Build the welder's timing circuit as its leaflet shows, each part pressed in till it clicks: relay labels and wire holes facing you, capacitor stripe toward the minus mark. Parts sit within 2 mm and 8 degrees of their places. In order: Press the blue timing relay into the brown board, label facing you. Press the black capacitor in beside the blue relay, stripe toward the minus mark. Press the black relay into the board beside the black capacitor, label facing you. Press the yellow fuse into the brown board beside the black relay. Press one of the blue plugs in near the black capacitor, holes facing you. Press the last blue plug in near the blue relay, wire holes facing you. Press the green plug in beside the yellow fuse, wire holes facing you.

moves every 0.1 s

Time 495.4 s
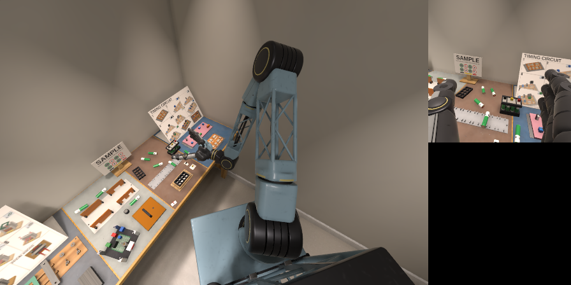C550 R458666387410507542542493590152t500408676i530590678m500590678r470590678e550551373

hold
Ri500503499r500503499
Ri500513494r500513494
Ri500520490r500520490
Ri500528483r500528483
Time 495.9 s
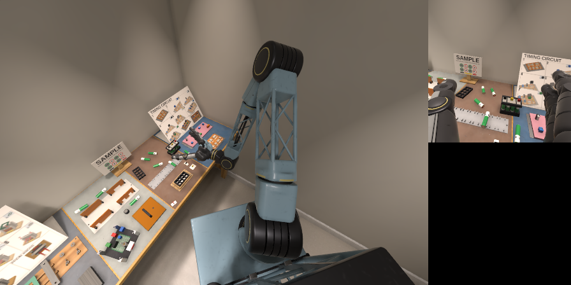C550 R458666387410507542542493590152t500408676i530605671m500590678r470605671e550551373

Ri500522485r500522485
Ri500512491r500512491
Ri500506494r500506494
hold
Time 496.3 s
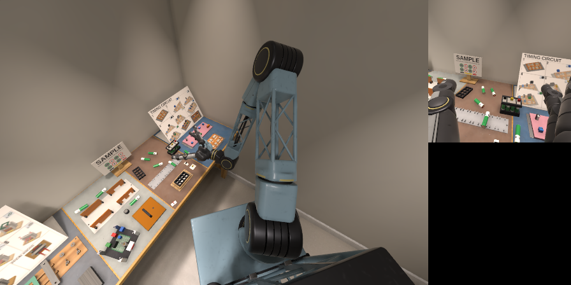C550 R458666387410507542542493590152t500407676i530622660m500590678r470622660e550551373

Ri500503497r500503497
Ri500503497r500503497 B505500500
Ri500503497r500503497 B518500500
Ri500503497r500503497 B533500500
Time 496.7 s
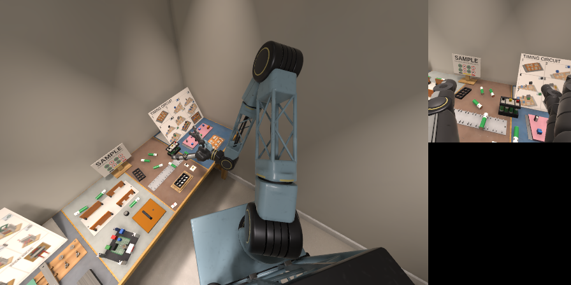C550 R458666387410507543542493590152t500407676i530619662m500590678r470619662e550551372

Ri500503497r500503497 B541500500
Ri500503497r500503497 B538500500
Ri500503497r500503497 B525500500
Ri500503497r500503497
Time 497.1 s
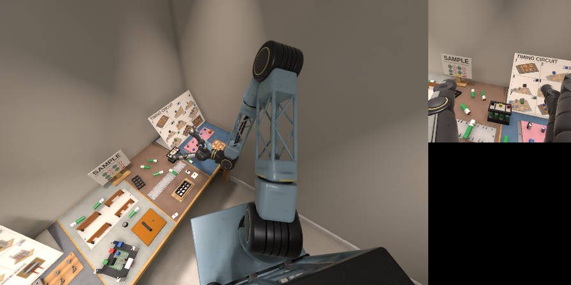C550 R458667387410507542542493591152t500407676i530617664m500590678r470617664e550551372

Ri500504497r500504497
hold
hold
R501501503502500498500t500501500i500506494m500499500r500506494
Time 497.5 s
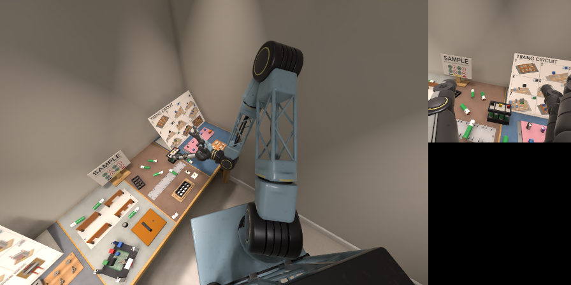C550 R458667387410507542542493590152t500407676i530620661m500590678r470620661e550551373

R502500505505500495500t500505500m500495500
R503501509508499490500t500508500m500492500
R504503513512499486500t500510500m500490500
R506504518517498480500t500510499m500490499
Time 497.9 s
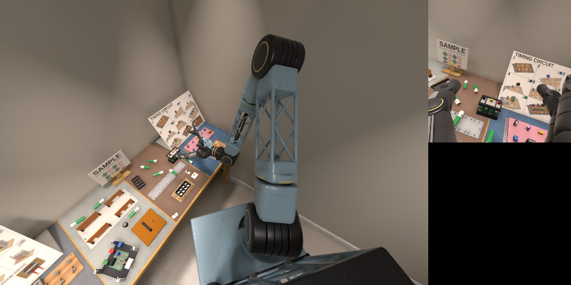C550 R460668391411515543538474589140t500417676i530619662m500580679r470619662e547546369

R508505522521497474500t500509499m500490499
R508505525523496469500t500508500m500490500
R508505525525495466500t500506500m500490500
R508505527525493464500t500506500m500489500
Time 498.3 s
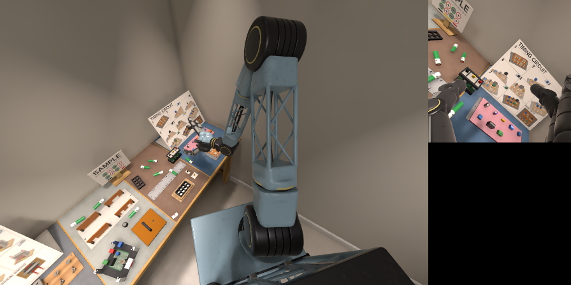C550 R463670402419537546512433574118t500426676i530619662m500567678r470619662e538533357

R508505527525491463500t500507500m500489500
R509505526523489463500t500508500m500489500
R508505526521488463500t500508500m500488500
R508505527519486463500t500509500m500488500
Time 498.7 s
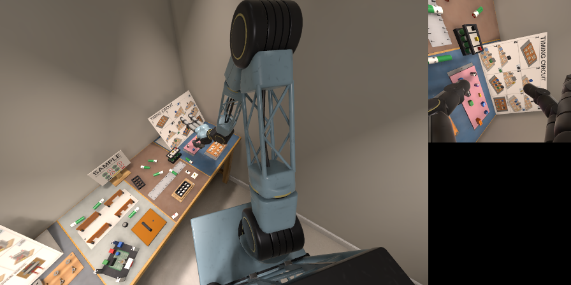C550 R467673413436559549462420546096t500434676i530619662m500553678r470619662e526524344

R508506527517484463500t500509500m500488500
R508506528515482463500t500509499m500488500
R508506527512481464500t500509499m500488500
R507506527509481467500t500509500m500488500
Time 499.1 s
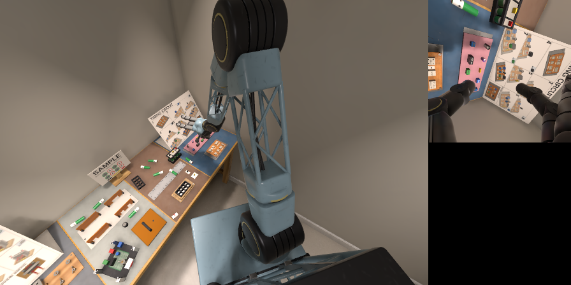C550 R471676424457576549418444515072t500444676i530619662m500539678r470619662e517522338

R507506526506482470500t500509500m500488500
R506504520503487478500t500510500m500488500
R504502512501492488500t500511500m500495500
R502501506501495493500t500512500m500496500
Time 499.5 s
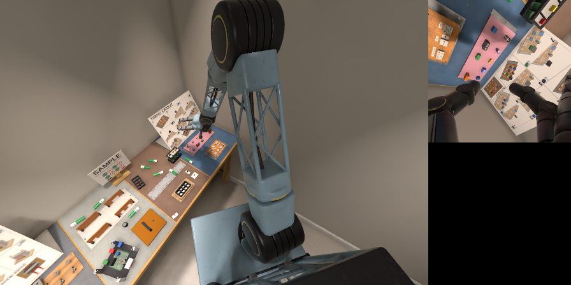C550 R474677431470584546405468497050t500455676i530619662m500528678r470619662e516523340

R502501506500496495500t500512500m500498500e503502505
R500502506500496495500t500512500e510503508
R502502506500496495500t500512500
R503501506500496494500t500506499i500504496m500489497r500504496
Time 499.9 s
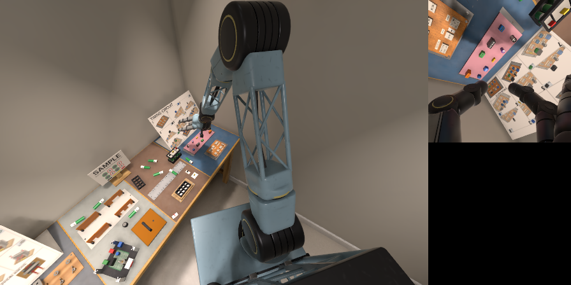C550 R474678434474586544404475491035t500468676i530619662m500526678r470619662e520524343

R502500507500495494500t500501500i500506495m500499500r500506495
R502501508500495495500t500502500m500502500
R503501510500494494500t500503500i500505496r500505496
R502501510499493493500i500503497m500503501r500503497
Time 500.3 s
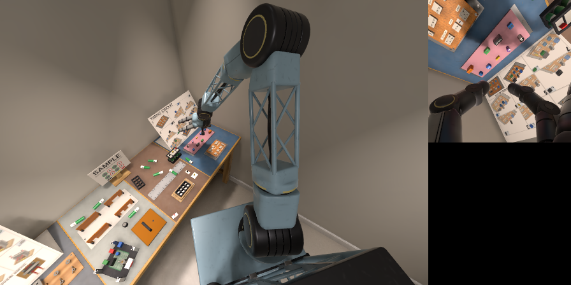C550 R475679437479588542403485484032t500470676i530624658m500526678r470624658e535528350

R504502511498492493500t500502500
R505503513498492493500r500501499
R505503516498490492500
R505505521497488491500
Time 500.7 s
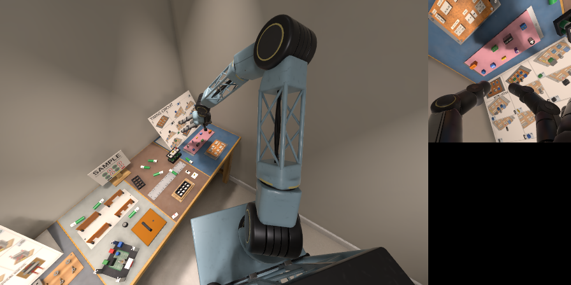C550 R477680443484592537404496471031t500472676i530625657m500526678r470625657e546534359

R508506526495488492500
R510507527495489495500
R508505523496492497500
R507504519497495499500
